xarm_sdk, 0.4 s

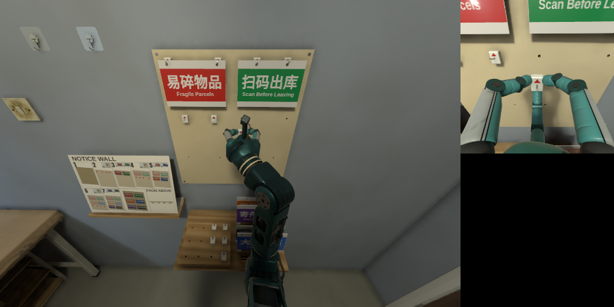R 105 548 506, 8 100 -4, 86 -9 -50, 21, tips 0 -19 151, 16 9 151, -16 9 151. Base. Head 86 33. Camera 36 89 734, 6 84 -54, 100 -7 0
arm.set_servo_cartesian([104.7, 548.2, 505.6, -94.9, -59.5, -0.4])
arm.set_gripper_position(119)
arm.move_thumb(0.0, -18.8, 151.5)
arm.move_index(16.1, 9.3, 151.2)
arm.move_middle(-16.0, 9.2, 151.3)
base.move(0.0, 0.0, 0.0)
head.move(86.0, 33.0)

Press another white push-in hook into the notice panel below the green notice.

arm.set_servo_cartesian([112.2, 571.9, 528.6, -85.7, -59.6, -8.4])
arm.set_gripper_position(31)
arm.move_thumb(0.0, 3.8, 138.9)
arm.move_index(-10.5, -7.7, 132.1)
arm.move_middle(10.1, -6.8, 133.2)
base.move(-0.1, 0.0, 0.0)
